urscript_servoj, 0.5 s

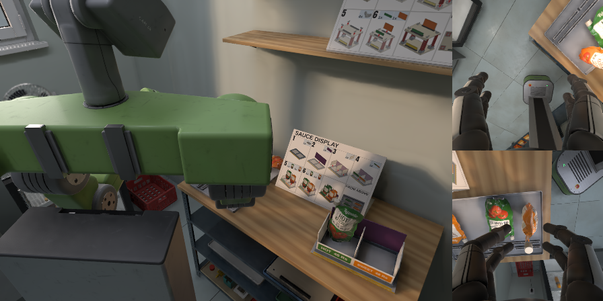R joints -9 38 19 56 122 145 -8, 637 -114 223, 0 0 -100, -75 66 0, 52, tips 18 -34 147, 18 34 147, -18 34 147, -18 -34 147. L joints -3 21 67 22 125 141 -142, 612 172 280, 0 0 -100, 0 -100 0, 126, tips 18 74 147, 18 -74 147, -18 -74 147, -18 74 147. Torso joints 828. Base. Camera -360 -237 931, 83 11 -54, 9 -99 -5
servoj([-0.1490, 0.6549, 0.3230, 0.9738, 2.1268, 2.5373, -0.1436]) # right
rq_move(150) # right
set_thumb([0.018, -0.034, 0.147]) # right
set_index([0.018, 0.034, 0.147]) # right
set_middle([-0.018, 0.034, 0.147]) # right
set_ring([-0.018, -0.034, 0.147]) # right
servoj([-0.0493, 0.3611, 1.1652, 0.3852, 2.1860, 2.4609, -2.4765]) # left
rq_move(0) # left
set_thumb([0.018, 0.074, 0.147]) # left
set_index([0.018, -0.074, 0.147]) # left
set_middle([-0.018, -0.074, 0.147]) # left
set_ring([-0.018, 0.074, 0.147]) # left
set_torso([0.828])
set_base([0.000, 0.000, 0.0000])

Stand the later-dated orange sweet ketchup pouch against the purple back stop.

servoj([-0.1562, 0.6901, 0.2391, 0.9685, 2.2090, 2.4283, -0.0540]) # right
rq_move(166) # right
set_thumb([0.018, -0.029, 0.147]) # right
set_index([0.018, 0.029, 0.147]) # right
set_middle([-0.018, 0.029, 0.147]) # right
set_ring([-0.018, -0.029, 0.147]) # right
servoj([-0.0475, 0.3626, 1.1632, 0.3851, 2.1874, 2.4595, -2.4769]) # left
set_base([0.000, 0.000, 0.0001])
